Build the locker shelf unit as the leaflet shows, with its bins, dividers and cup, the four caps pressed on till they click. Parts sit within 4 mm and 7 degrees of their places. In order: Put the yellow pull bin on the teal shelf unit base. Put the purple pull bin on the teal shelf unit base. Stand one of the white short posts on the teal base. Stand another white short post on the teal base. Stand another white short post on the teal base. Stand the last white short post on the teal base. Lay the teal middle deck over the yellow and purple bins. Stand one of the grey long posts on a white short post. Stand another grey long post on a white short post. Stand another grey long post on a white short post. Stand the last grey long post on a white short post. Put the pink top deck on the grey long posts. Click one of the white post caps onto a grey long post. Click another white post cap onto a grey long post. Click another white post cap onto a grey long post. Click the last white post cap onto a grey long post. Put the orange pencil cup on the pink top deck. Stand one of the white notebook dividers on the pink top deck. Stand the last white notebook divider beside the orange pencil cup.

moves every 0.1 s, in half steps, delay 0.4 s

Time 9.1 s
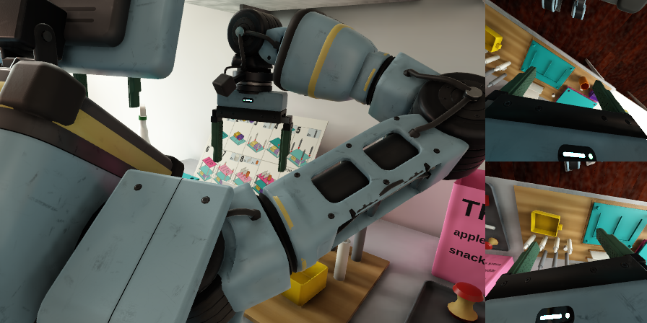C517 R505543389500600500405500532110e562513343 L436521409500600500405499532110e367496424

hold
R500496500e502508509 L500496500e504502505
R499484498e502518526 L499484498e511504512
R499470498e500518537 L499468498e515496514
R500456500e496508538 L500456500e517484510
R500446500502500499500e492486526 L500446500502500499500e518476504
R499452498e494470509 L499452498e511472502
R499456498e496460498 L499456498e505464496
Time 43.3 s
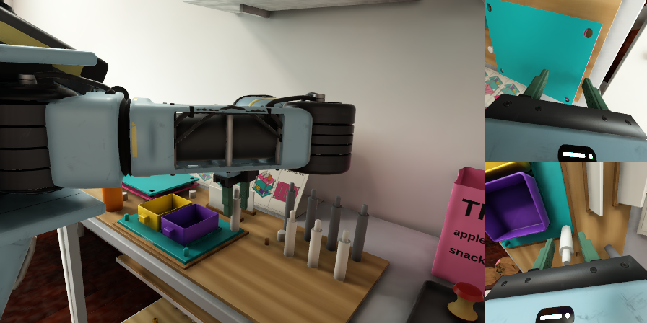C517 R499586430500600499563501578046e527521359 L409585521527594479428534561066e330527491

R596484438500500500497
R606486428501500502500
R596488435
R574490452
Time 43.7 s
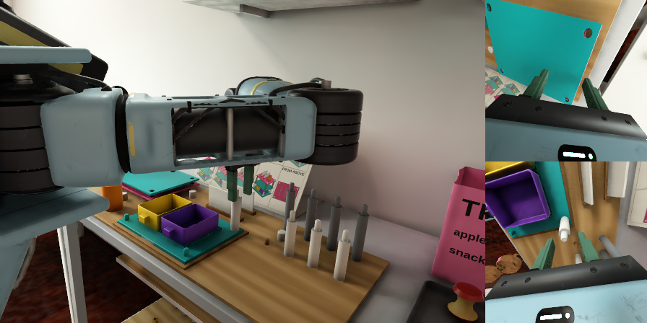C517 R503575427500600499563500578046e528516355 L409585521527594479428534561066e330527491

R546494471
R519498488
hold
hold
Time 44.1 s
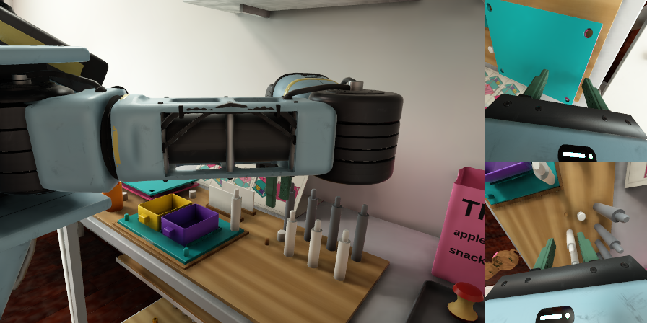C517 R522572415500600500563500577043e531515336 L409585521527594479428534561066e330527491

R500500500
R500504500
R500526500e500502500
R500552500
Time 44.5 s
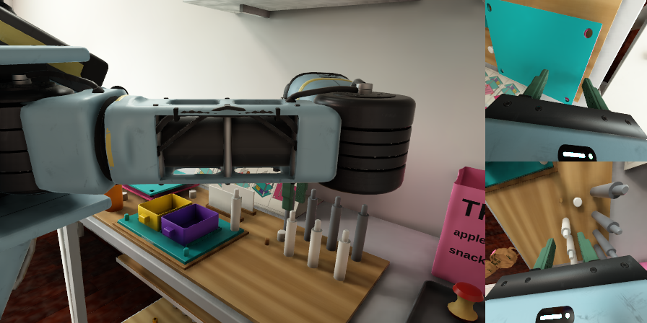C517 R530571409500600500563500578043e531516332 L409585521527594479428534561066e330527491

R502566499
R502568499
R499552498
R500532500502500499469
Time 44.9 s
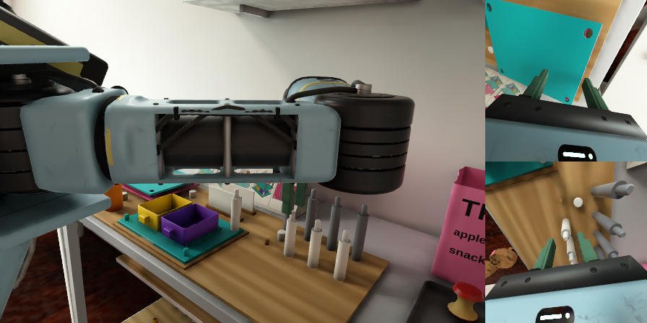C517 R530573409500600500563500578043e531516332 L409585521527594479428534561066e330527491

R500514500
hold
hold
hold
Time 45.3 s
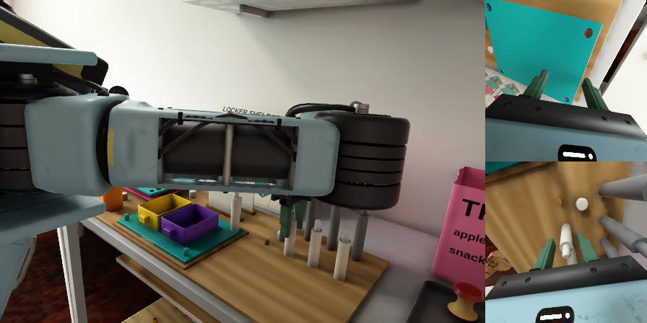C517 R530587409500600500563500578043e531521333 L409585521527594479428534561066e330527491

hold
R500494500
R500476500
R500458500
R494458499
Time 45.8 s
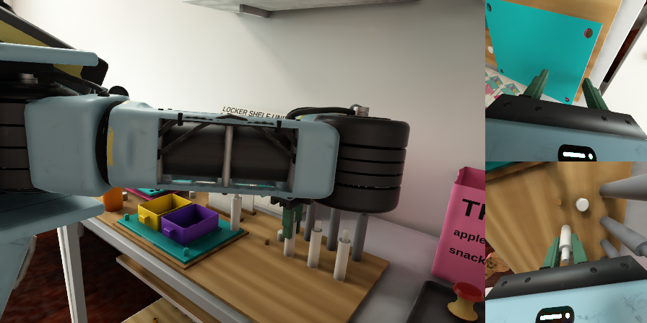C517 R530588409500600500563499578021e531522333 L409585521527594479428534561066e330527491

R485470496498500501500
R458482491
R429490486e500490493
R403494481e499492496
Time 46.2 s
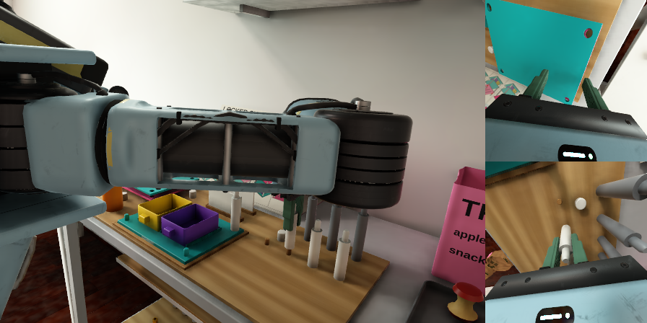C517 R530584409501600501563499577021e531520332 L409585521527594479428534561066e330527491

R386494478e499494506
R379498476e501498512
R380498477e501498524
R382498476
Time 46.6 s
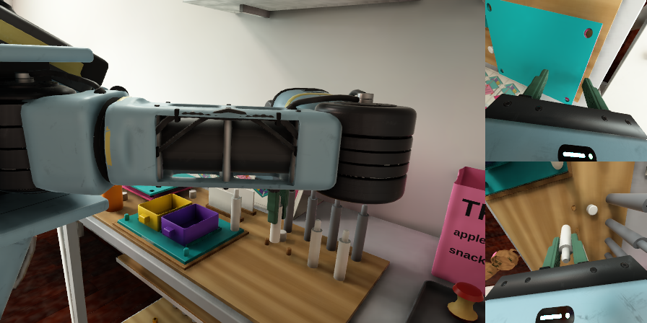C517 R519579407500600500563500577021e531518331 L409585521527594479428534561066e330527491

R387498480
R410498483
R438500487
R468500494
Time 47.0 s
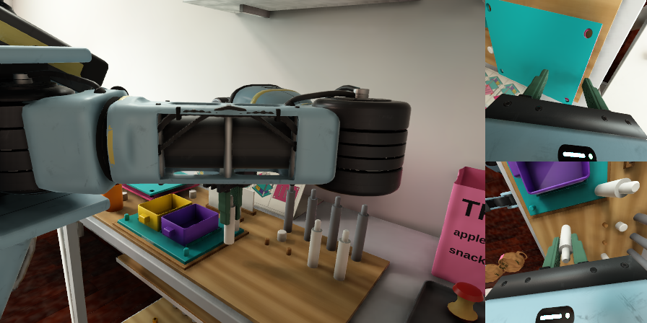C517 R493578402500600500563499577021e531517334 L409585521527594479428534561066e330527491

R489500498500500500500
hold
hold
R498506504500500503500
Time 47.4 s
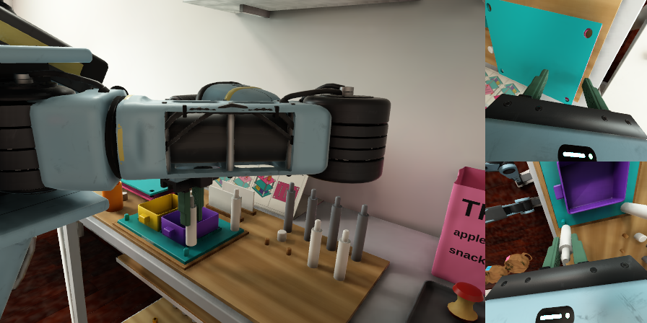C517 R476577398500600500563500578021e530517343 L409585521527594479428534561066e330527491

R494512509498500504500
R496518508
R498522504
R500528500
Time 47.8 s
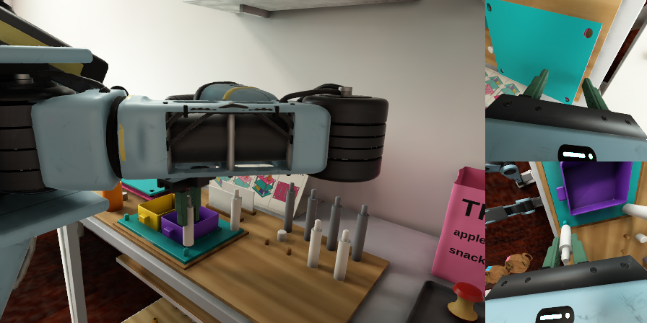C517 R475577398500600500563500577021e530517344 L409585521527594479428534561066e330527491

R500532500
R500522500e502506499
Re502496499
hold
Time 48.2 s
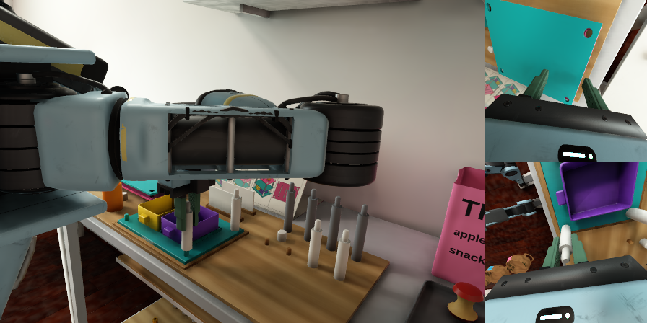C517 R474581400498600499563502577021e530520346 L409585521527594479428534561066e330527491

hold
R503502500500500500525
hold
R500502500
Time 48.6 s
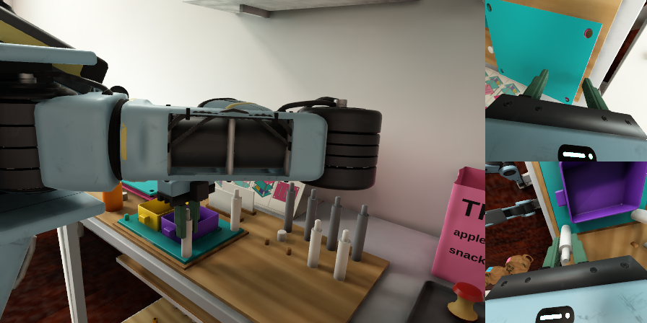C517 R474585399498600499563502577021e530521346 L409585521527594479428534561066e330527491

hold
R500484500
R500458500
R500432500
